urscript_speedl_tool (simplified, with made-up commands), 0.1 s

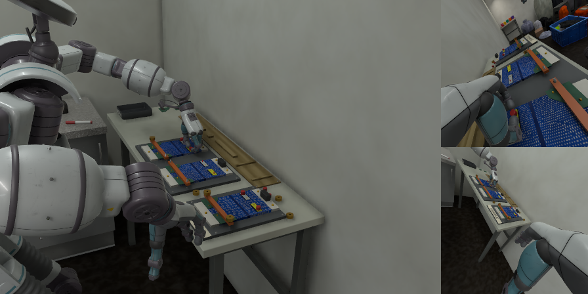R -88 629 791, 0 100 0, 51 0 86, 119, tips 21 -14 152, 30 130 154, 6 130 155. L -103 813 1707, 0 100 2, -59 -2 81, 9, tips 24 -37 133, 26 -76 135, 9 -56 80. Base. Camera 824, 1 42 91, 100 -2 0

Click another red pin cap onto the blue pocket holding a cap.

right: speedl(in_tool([0.000, 0.000, 0.000, 0.00, 0.00, 0.00]), a=5)
right: rq_move(0)
right: set_thumb([0.000, 0.000, 0.000])
right: set_index([0.000, 0.000, 0.000])
right: set_middle([0.000, 0.000, 0.000])
left: speedl(in_tool([0.000, 0.000, 0.000, 0.00, 0.00, 0.00]), a=5)
left: rq_move(233)
left: set_thumb([-0.001, -0.016, 0.008])
left: set_index([0.000, 0.000, 0.000])
left: set_middle([0.000, 0.000, 0.035])
set_base([0.000, 0.000, 0.00])
